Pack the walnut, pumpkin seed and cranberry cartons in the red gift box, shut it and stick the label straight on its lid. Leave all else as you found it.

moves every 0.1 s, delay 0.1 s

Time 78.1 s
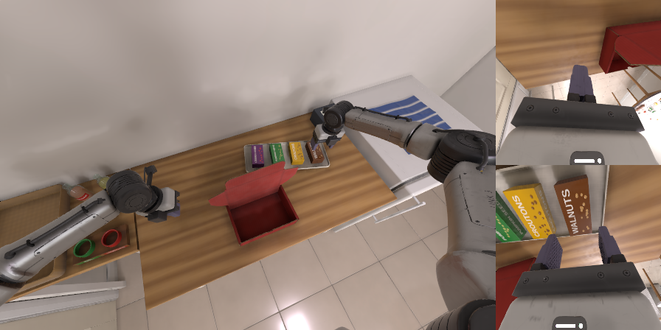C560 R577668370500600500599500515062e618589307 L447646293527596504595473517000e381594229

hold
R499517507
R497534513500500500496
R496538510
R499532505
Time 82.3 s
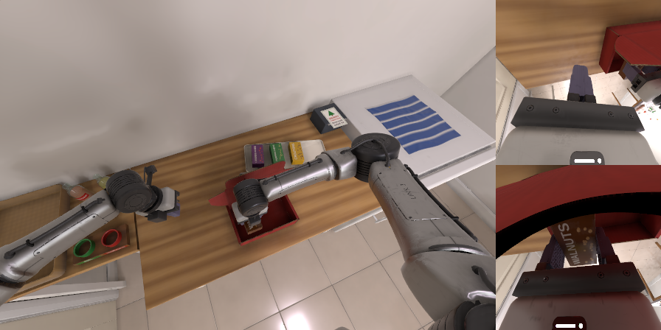C560 R502663293500600500593500538051e579604317 L447646293527596504595473517000e381594229

hold
hold
R498514503
R496528505
R496532504
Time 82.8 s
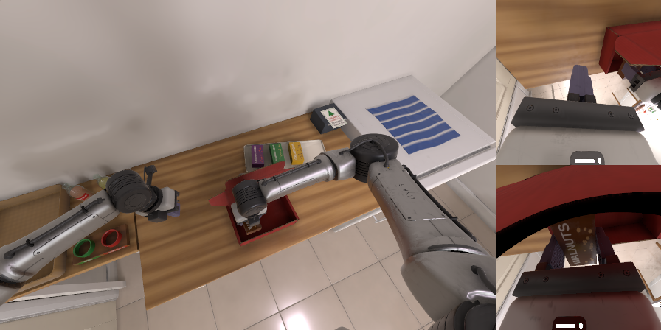C560 R501665294500600500593500538051e579606316 L447646293527596504595473517000e381594229

R497529503
R497526502
R497524501e494508496
R499520500
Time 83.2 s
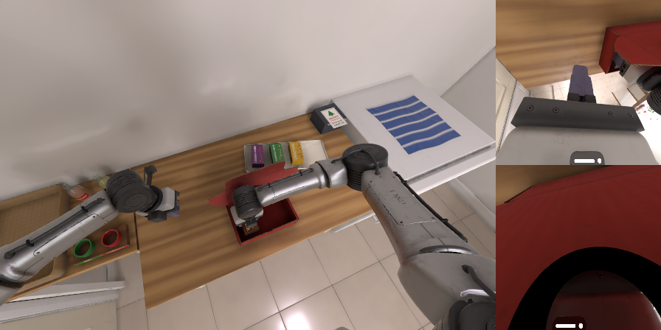C560 R499678295500600500593500538051e577612313 L447646293527596504595473517000e381594229

R500516500501500500510
R500509500500500500506
R500502500500500500500
hold
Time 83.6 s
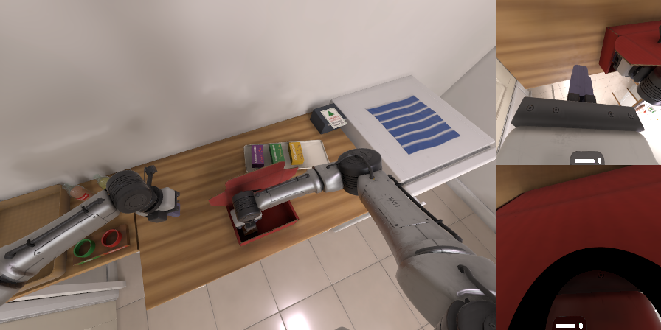C560 R499686295500600500593500538055e575615312 L447646293527596504595473517000e381594229

hold
R500500500
hold
hold
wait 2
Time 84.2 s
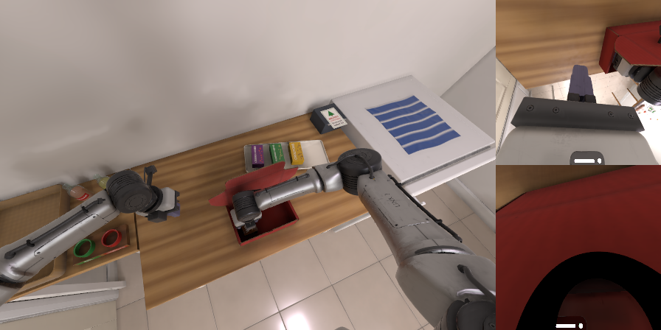C560 R499686295500600500593500538057e575615312 L447646293527596504595473517000e381594229

R500484500
R501467500500500500505
R504454501500501500500
R508450502e511474511
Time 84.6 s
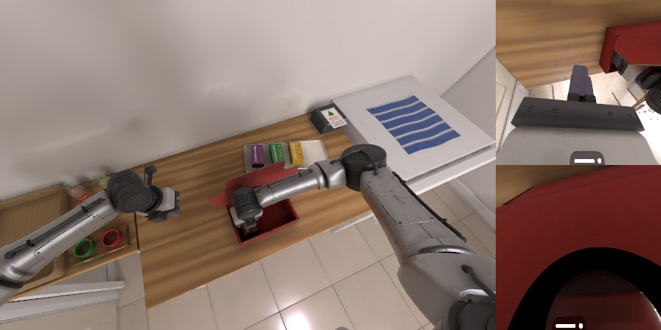C560 R499676295500600500593500537057e576612313 L447646293527596504595473517000e381594229

R521454505500502500500
R534460509500503500500
R542466512500503499500
R543469515499503499500
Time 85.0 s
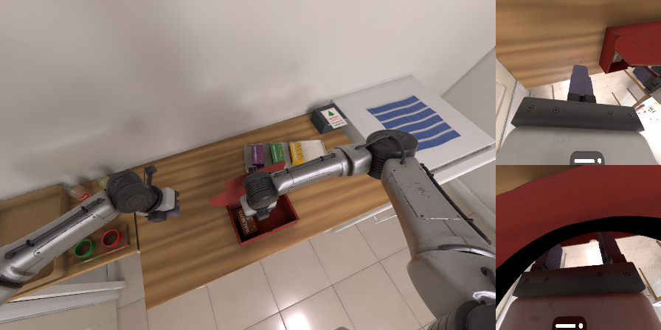C560 R510657298499600500594500534062e587601317 L447646293527596504595473517000e381594229

R542470519
R542470523500502500500
R540472525500502500500e544473485
R538473527500502500500e538473484
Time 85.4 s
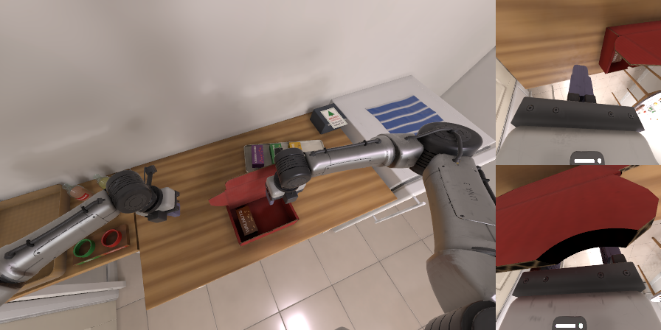C560 R528644307500600500595500531062e607590313 L447646293527596505595473517000e381594229

R536473531500502500500
R535474535500503499500
R532476538500503499500
R529478541500502500500
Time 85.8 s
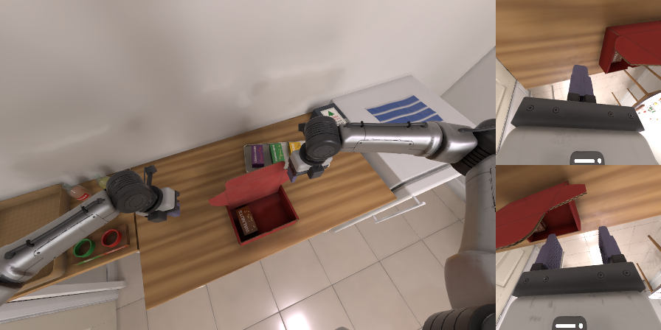C560 R543632321500600500596500528062e622580306 L447646293527596504595473517000e381594229

R524482545500502500500
R518488549500503500500
R507500551501504499500
R495512549501504499500e478502517
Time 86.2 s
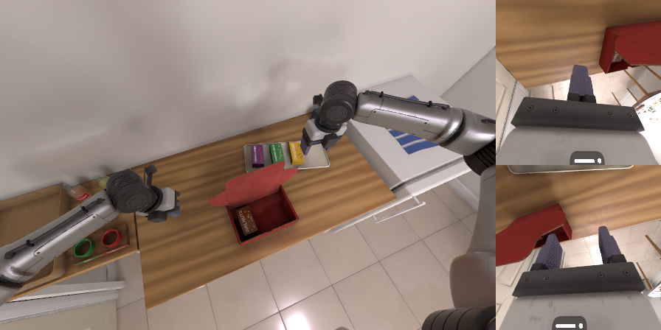C560 R553626341499600499597501524062e626576303 L447646293527596505595473517000e381594229

R483526541500504500500
R476536531500503500500
R472544520501503500500
R470547513501503500500
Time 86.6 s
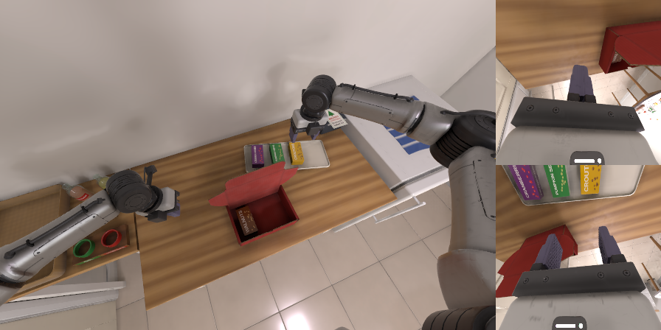C560 R545637357500600499598501519062e614580311 L447646293527596504595473517000e381594229

R471550509501503500500
R473549508501503500500
R481539508501503500500
R490527509500503500500
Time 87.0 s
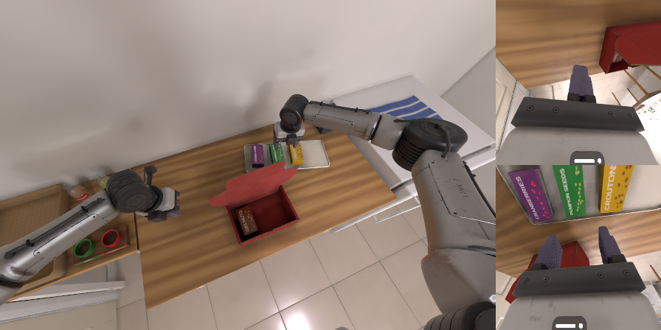C560 R534657361500600500599500514062e601590316 L447646293527596504595473517000e381594229

R497514508
R499505505
hold
hold
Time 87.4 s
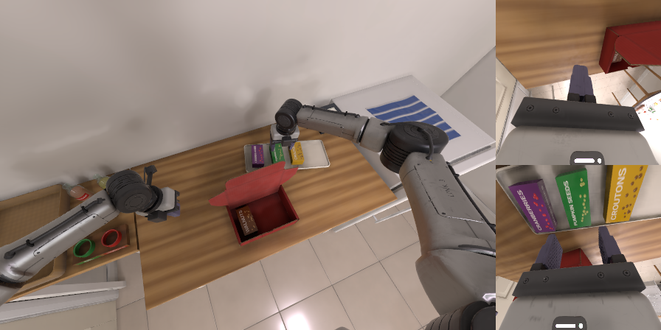C560 R533662364500600499599500512062e595594316 L447646293527596504595473517000e381594229

hold
R499516506e492503501
R499532512
R498537513
R499534510501500500496
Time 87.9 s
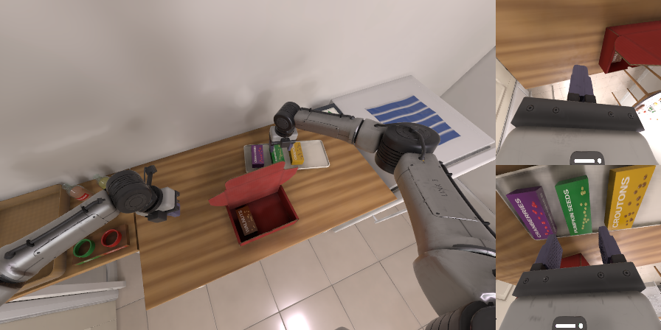C560 R533669367500600500599500512062e591596317 L447646293527596504595473517000e381594229

R500529506
R500526502
R499519500500500500500
R500513500
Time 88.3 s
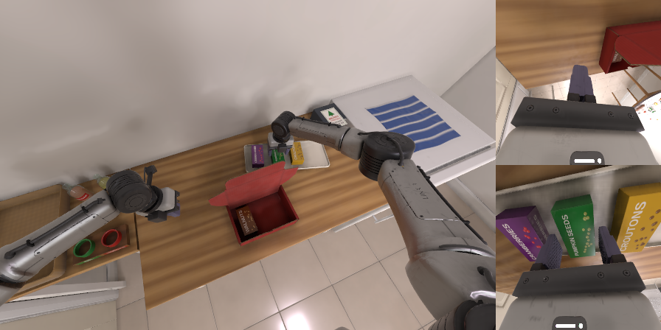C560 R532682370500600500599500512061e585603316 L447646293527596504595473517000e381594229

R500506501500500500496
R500502500
R500500499500500500496
hold
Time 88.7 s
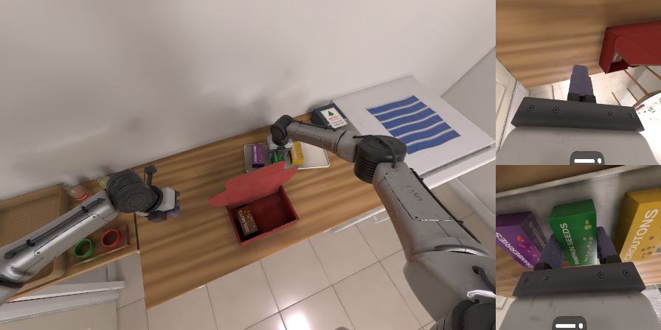C560 R532685370500600500599500512054e583605316 L447646293527596504595473517000e381594229

R500500500500500500496
hold
hold
R500487500
R501472500
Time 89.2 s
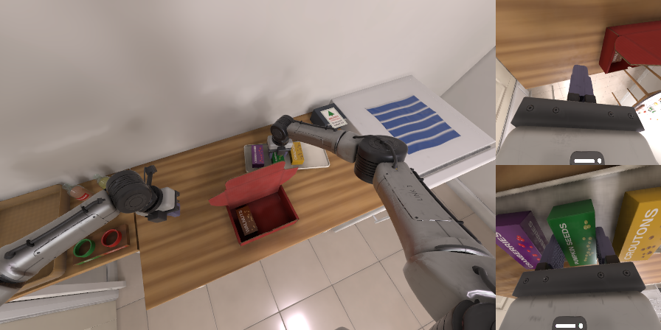C560 R532685370500600500599500512051e583605316 L447646293527596504595473517000e381594229

R509458500500499500500e522477504
R517451498500497500500e532470501
R525451492500497500500
R530454486499497500500
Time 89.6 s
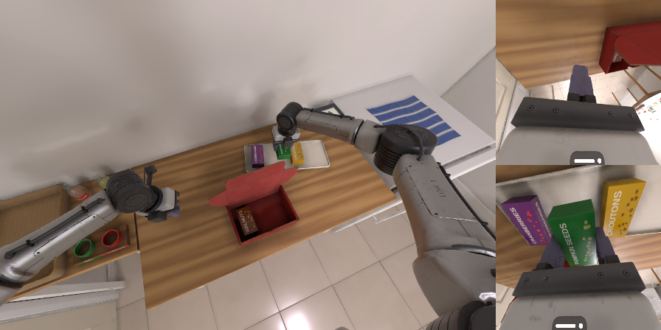C560 R537667369500600501599500515051e592596317 L447646293527596504595473517000e381594229

R532458480499497500500
R532460475499497500500
R530463470500497500500
R528466464500497500500
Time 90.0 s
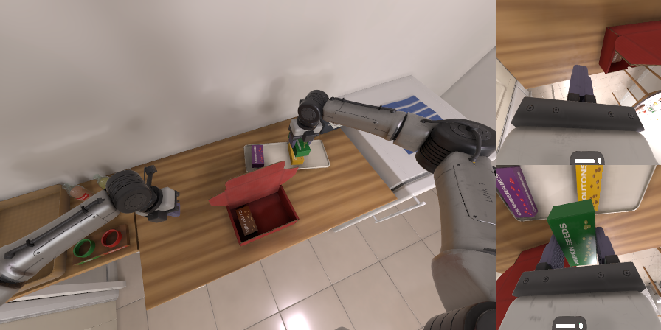C560 R550649360500600500598500519051e611586311 L447646293527596504595473517000e381594229

R523470458
R518473454499498500500
R511479450499497500500e528487477
R504486446499496500500e522490480
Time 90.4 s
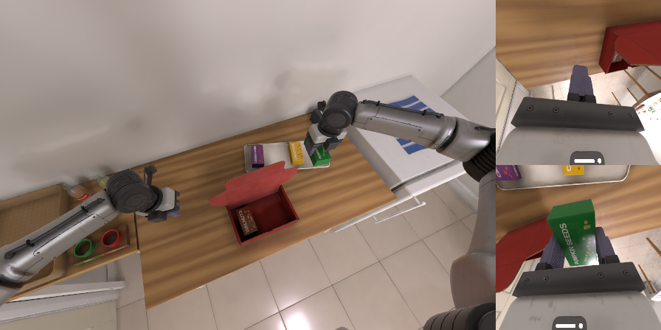C560 R560636342500600501597500523051e628580301 L447646293527596504595473517000e381594229

R493495446499496500500e512496488
R483503448499497500500e503501497
R473512454499497500500e492507508
R466520460499497500500
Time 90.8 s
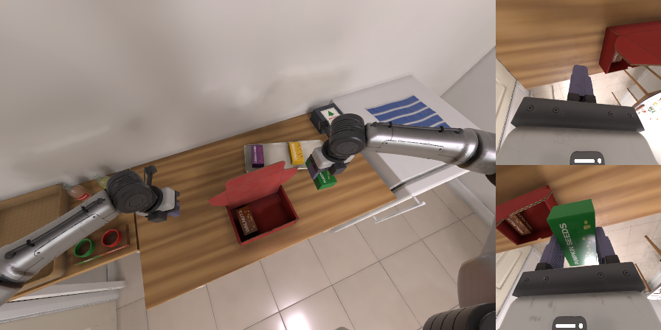C560 R556635319500600501596500528051e634577296 L447646293527596504595473517000e381594229

R461526468500497500500
R458530476500497500500
R457532483
R456533488500497501500e456526522
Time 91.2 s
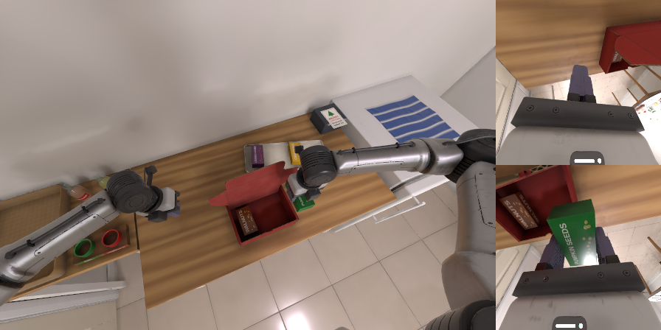C560 R539647307500600500595499532051e622586305 L447646293527596504595473517000e381594229

R455533491500497501500e454526519
R457531492500497500500e454525515
R465524490500497500500
R476515489500497500500
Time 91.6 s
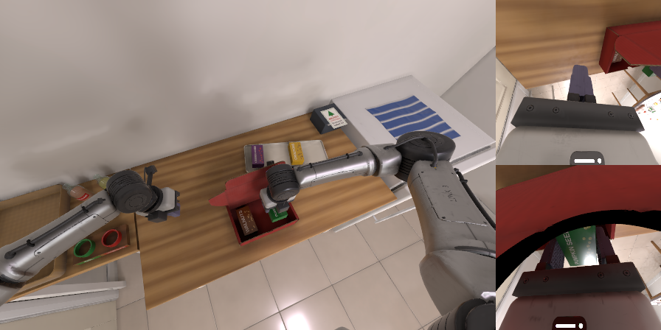C560 R520661302500600500593500536051e602598313 L447646293527596504595473517000e381594229

R488506491
R496501496
hold
hold
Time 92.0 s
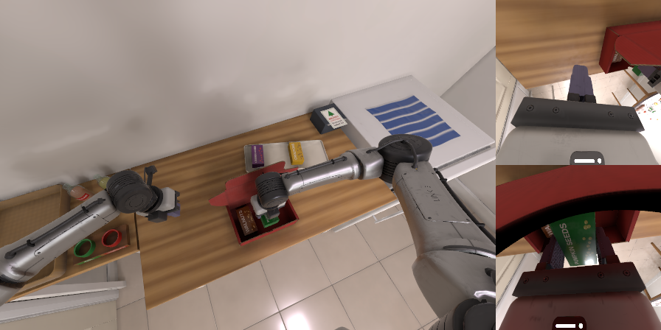C560 R516664299500600500593500538051e594602314 L447646293527596504595473517000e381594229

R500516503
R499531506
R499536505
R499533504
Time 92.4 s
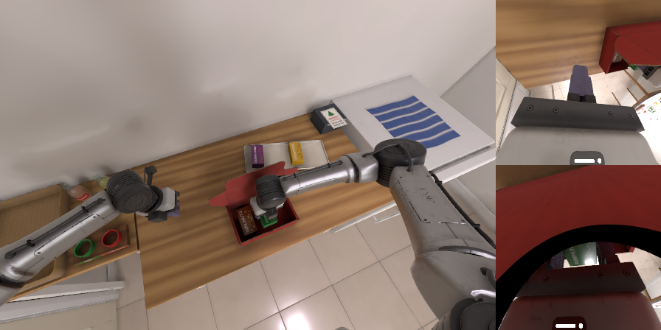C560 R515672301500600500593500538051e594605313 L447646293527596504595473517000e381594229

R499529502e494511497
R496524500
R492515498
R489508496500500500510
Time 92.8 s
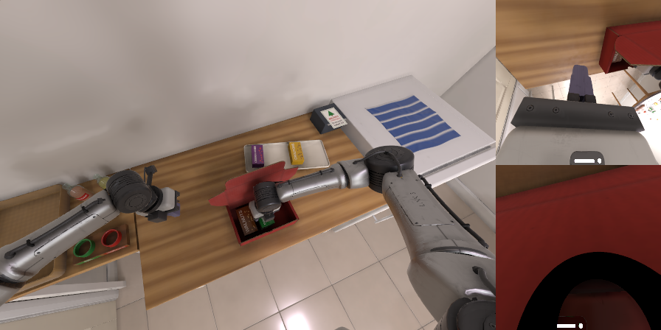C560 R514684301500600500593500538051e591610311 L447646293527596504595473517000e381594229

R492503497500500500506
R497501499
hold
hold
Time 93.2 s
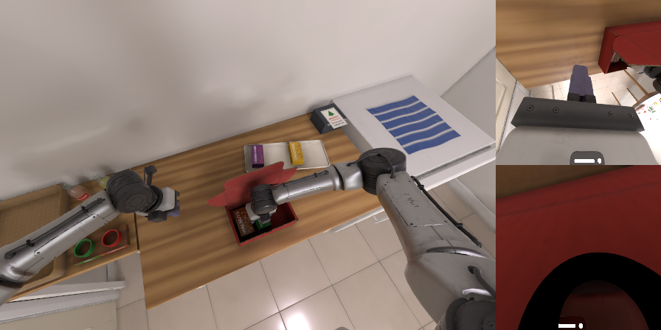C560 R512685300500600500593500538057e588612311 L447646293527596504595473517000e381594229

hold
hold
hold
R500484500
R500467500500500500505
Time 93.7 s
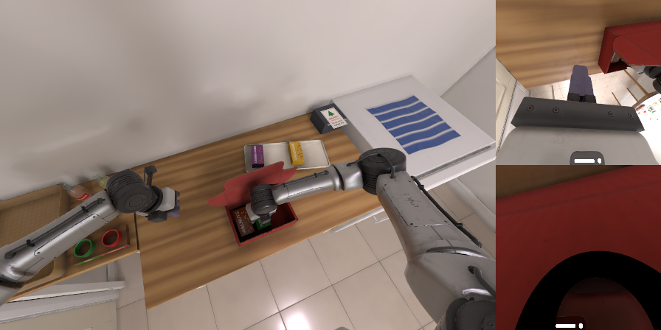C560 R512685300500600500593500538057e588612311 L447646293527596504595473517000e381594229

R501455501
R503450501e508475509
R506448502e511472509
R510448505500500500500e514471507
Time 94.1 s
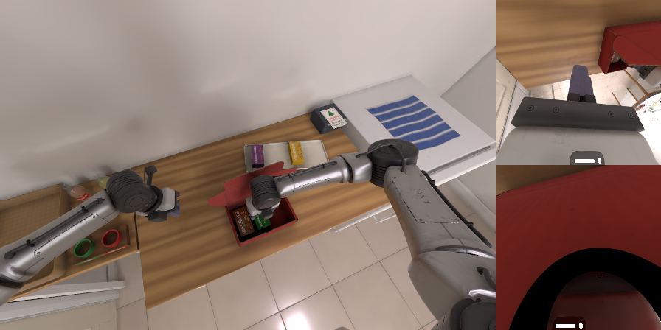C560 R512668300500600500593500538062e591604314 L447646293527596504595473517000e381594229

R513449507e516471505
R514450509e517471503
R513450511e516470502
R512450513
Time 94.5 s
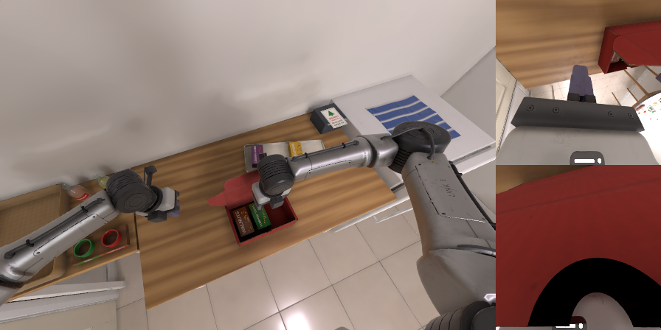C560 R517645303500600500593500538062e597592316 L447646293527596504595473517000e381594229

R510451517
R509452521
R507455526
R504460532
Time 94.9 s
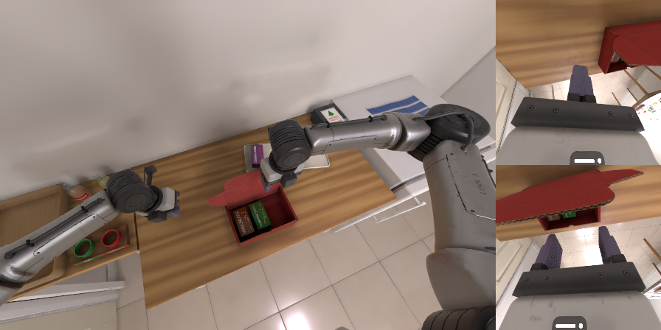C560 R522624310500600500593500538062e603580316 L447646293527596504595473517000e381594229

R498472540500504500500
R492486546500509500500
R488506545500513500500
R487523541501514500500e483508506
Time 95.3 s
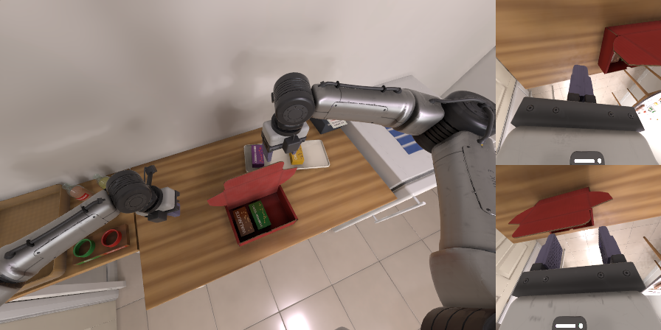C560 R521611327500600500595500532062e602574318 L447646293527596504595473517000e381594229

R487537536501514500500e480512506
R488544531501512500500
R489548526500510500500
R490550523500508500500
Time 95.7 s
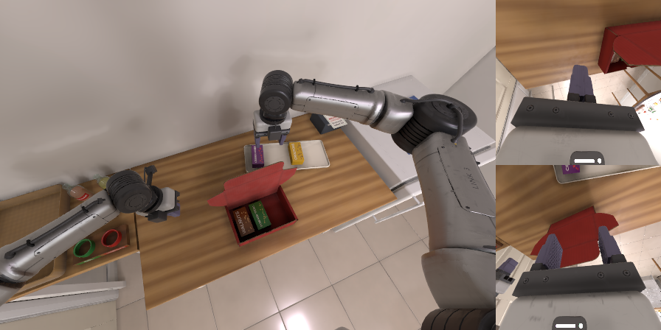C560 R515624343500600500599500513062e594579320 L447646293527596504595473517000e381594229

R492551521501505500500
R493551520
R495551520e482521499
R496550520e481519499
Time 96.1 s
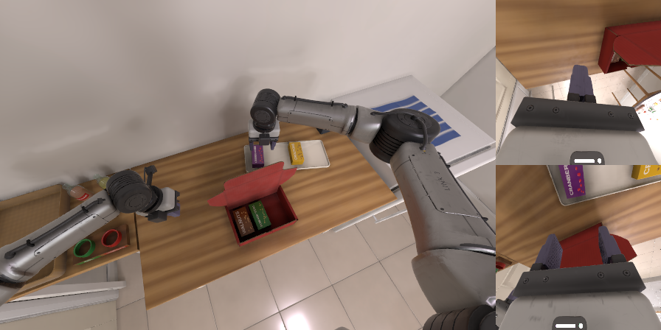C560 R512645352500600499600500505062e586589320 L447646293527596504595473517000e381594229

R498538519
R499526517
R499513512
R499505505
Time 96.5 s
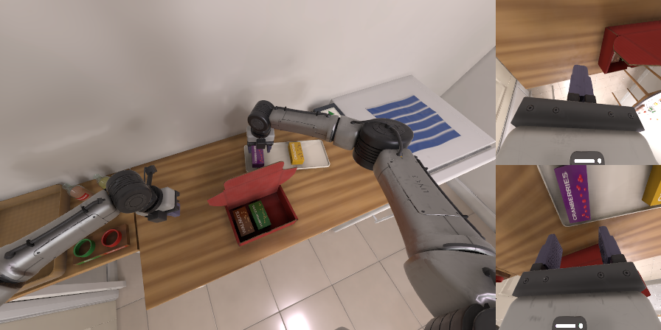C560 R511661361500600500600500505062e579595320 L447646293527596504595473517000e381594229

R500501501
hold
hold
R500516506
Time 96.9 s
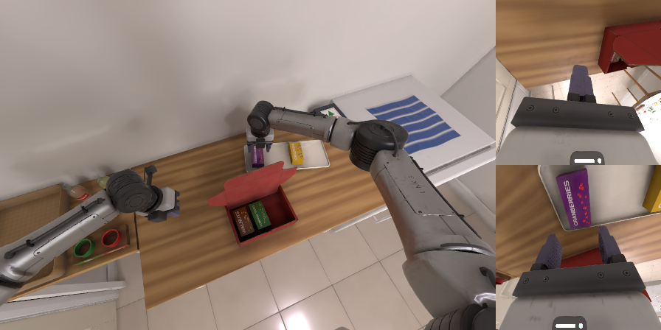C560 R510662362500600500600500505062e578596320 L447646293527596504595473517000e381594229

R500532513
R499537512
R499533510500500500496
R500529506
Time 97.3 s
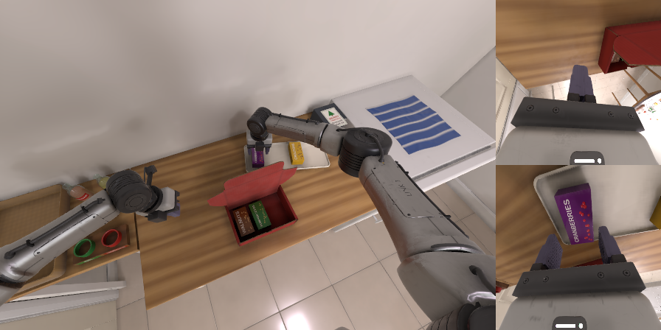C560 R510674366500600500600500505062e572601318 L447646293527596504595473517000e381594229

R500526502
R500519500
R500513500
R500506501501500500496
